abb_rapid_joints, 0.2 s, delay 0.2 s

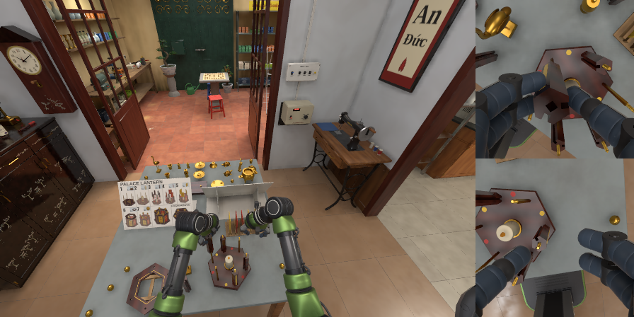R joints -3 9 108 38 -98 107, 542 -130 1098, 17 -2 -99, -9 -100 0, 40, tips 0 -29 146, 12 28 146, -12 28 146. L joints -16 8 105 18 -76 140, 558 70 1075, 13 9 -99, 59 -81 0, 17, tips 0 17 146, 12 -16 146, -12 -20 146. Torso joints 822. Base. Head -6 38. Camera 120 -10 1841, 78 -9 -62, -11 -99 0
T_ROB_R: MoveAbsJ [-3.5,8.6,108.1,38.2,-98.0,107.1], vmax, fine, tool0;
T_ROB_R: g_MoveTo 40.1;
T_ROB_R: Set_thumb [0.0,-29.3,145.5];
T_ROB_R: Set_index [11.5,27.8,146.3];
T_ROB_R: Set_middle [-11.5,27.9,146.4];
T_ROB_L: MoveAbsJ [-15.7,8.1,104.7,18.1,-75.8,140.1], vmax, fine, tool0;
T_ROB_L: g_MoveTo 17.4;
T_ROB_L: Set_thumb [0.0,16.7,145.7];
T_ROB_L: Set_index [11.5,-15.8,145.9];
T_ROB_L: Set_middle [-11.5,-19.9,146.0];
Set_torso [822.3];
Set_base [0.0,0.0,0.0];
Set_head [-6.3,37.8];

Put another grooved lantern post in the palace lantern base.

T_ROB_R: g_MoveTo 40.4;
T_ROB_R: Set_thumb [0.0,-28.9,145.5];
T_ROB_R: Set_index [11.5,27.3,146.2];
T_ROB_R: Set_middle [-11.5,27.7,146.3];
T_ROB_L: MoveAbsJ [-15.7,7.6,103.6,18.2,-74.1,139.5], vmax, fine, tool0;
T_ROB_L: g_MoveTo 2.3;
T_ROB_L: Set_thumb [0.0,9.1,143.3];
T_ROB_L: Set_index [11.5,-14.4,145.3];
T_ROB_L: Set_middle [-11.5,-9.0,142.2];
Set_base [0.0,-0.1,0.0];
